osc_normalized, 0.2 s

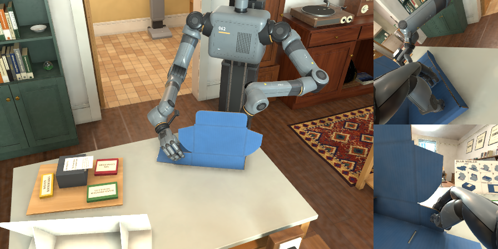R 697 -64 855, 11 68 -73, 92 20 32, 0, tips 17 38 123, 24 52 125, 6 50 122, -13 48 120. L 524 120 892, 1 9 -100, -20 98 8, 47, tips 16 -15 123, 26 -79 125, 6 -80 125, -13 -40 67. Base. Camera 1755 355 1829, -76 -28 -58, -36 93 1

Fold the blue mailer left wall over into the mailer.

[0.000, 0.000, 0.000, 0.000, 0.000, 0.000, 1.00, 0.000, 0.000, 0.000, 0.000, 0.000, 0.000, 0.000, 0.000, 0.000, 0.000, 0.000, 0.000, 0.013, -0.018, 0.050, 0.101, 0.027, 0.025, -0.12, 0.004, 0.038, 0.010, -0.001, -0.026, 0.000, 0.000, -0.022, 0.001, 0.000, 0.000, 0.000, 0.000, 0.000, 0.000]
